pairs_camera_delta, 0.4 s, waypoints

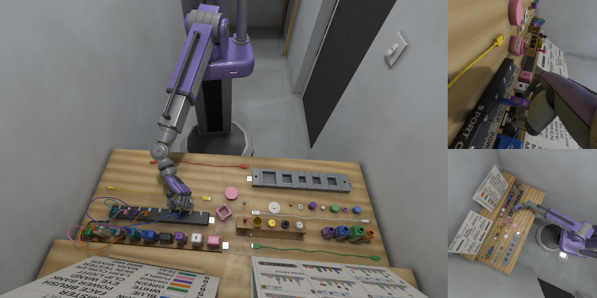R -174 234 821, -21 98 0, 95 20 -25, 6, tips 18 30 104, 18 66 105, 7 36 86, -8 31 78, -18 32 70. Base. Camera 891, -2 -55 -83

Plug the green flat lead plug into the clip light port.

position x=+102 y=-29 z=-34 rotation rx=+10.6 ry=+21.5 rz=+4.7 grip=-1 thumb thumb_x=-1 thumb_y=-1 thumb_z=+0 index index_x=+0 index_y=+1 index_z=+0 middle middle_x=+0 middle_y=-1 middle_z=-1 ring ring_x=+0 ring_y=-1 ring_z=-1 little little_x=+0 little_y=+0 little_z=+0 | base forward=+0 left=+0 turn_left=+0.0
